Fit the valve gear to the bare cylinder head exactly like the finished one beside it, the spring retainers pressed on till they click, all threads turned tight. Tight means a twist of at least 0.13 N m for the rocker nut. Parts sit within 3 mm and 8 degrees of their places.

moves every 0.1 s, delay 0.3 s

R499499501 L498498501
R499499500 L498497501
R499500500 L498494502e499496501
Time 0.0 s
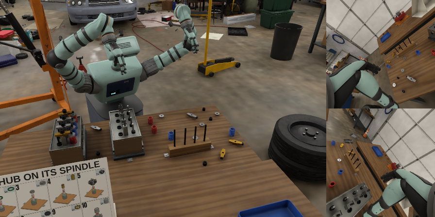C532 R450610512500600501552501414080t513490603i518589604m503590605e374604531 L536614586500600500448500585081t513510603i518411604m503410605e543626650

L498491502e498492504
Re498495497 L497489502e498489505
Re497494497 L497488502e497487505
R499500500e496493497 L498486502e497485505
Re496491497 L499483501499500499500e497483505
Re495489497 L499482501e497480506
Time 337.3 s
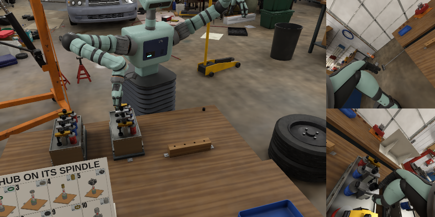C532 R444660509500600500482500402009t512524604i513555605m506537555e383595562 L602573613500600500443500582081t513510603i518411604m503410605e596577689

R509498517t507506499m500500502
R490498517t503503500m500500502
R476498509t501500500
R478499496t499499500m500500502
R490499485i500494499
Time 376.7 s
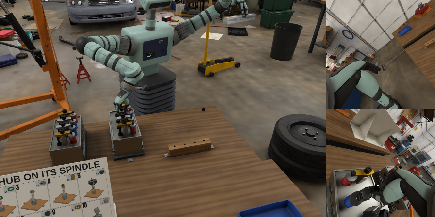C532 R450661497500600501428500430003t516528604i513550604m506538552e405594547 L602573613500600500443500582081t513510603i518411604m503410605e596577688

hold
Rt501512496i501491497
Rt500505498i500496499
Rt500499500i500501500
Rt500499500
R500499500t501498500i500502500
Ri500502500
Rt501497500i500503500
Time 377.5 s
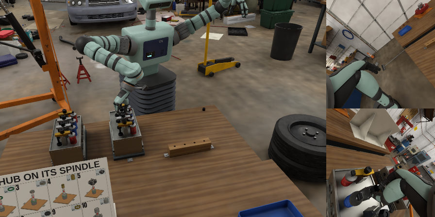C532 R450661497500600501428500431004t515528604i513551604m506538552e405594547 L602573613500600500443500582081t513510603i518411604m503410605e596577688

Rt501498499
Ri500501500
Rt499497500i500501500m500499503
Rt498497501i500502501m500499506
Rt497497501i500503501m500498506
Rm500499506
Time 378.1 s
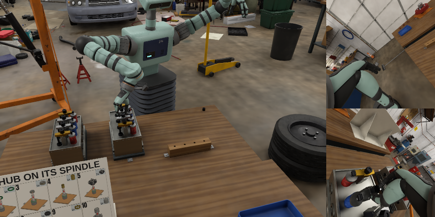C532 R451661496500600501428500430009t516524604i513555604m506538552e405594547 L602573613500600500443500582081t513510603i518411604m503410605e596577688

Rm500500502
Rt499499500m500500502
Rm499500502
R501492499
R502484497499499500500
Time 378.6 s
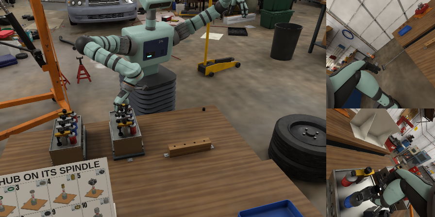C532 R450661496500600501428500430013t513521604i513558605m506536560e405594547 L602573613500600500443500582081t513510603i518411604m503410605e596577688

R504484490499498500500m500501501
R506489483500498500500
R507495477500497500500
R508498473499495500500
R506503478499496500500
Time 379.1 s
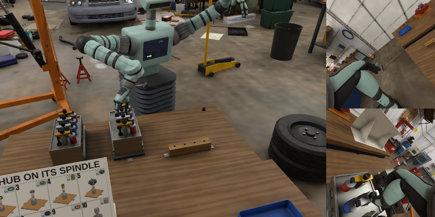C532 R452656493500600500430500429014t513520604i513558605m505536562e405593547 L602573613500600500443500582081t513510603i518411604m503410605e596577688

R503508487
R501510495500499499500
R500510499
R499506501
R499501501499500500500
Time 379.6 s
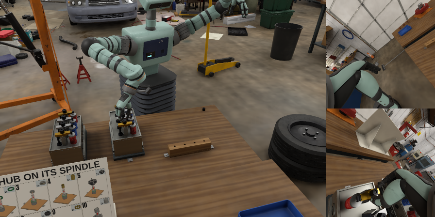C532 R455659482500600500434500425014t513520604i513558605m505536562e412595544 L602574612500600500443500582081t513510603i518411604m503410605e596577688

hold
hold
hold
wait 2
Rt500502500i500497500
R499499502t501509498i501491498m500500499
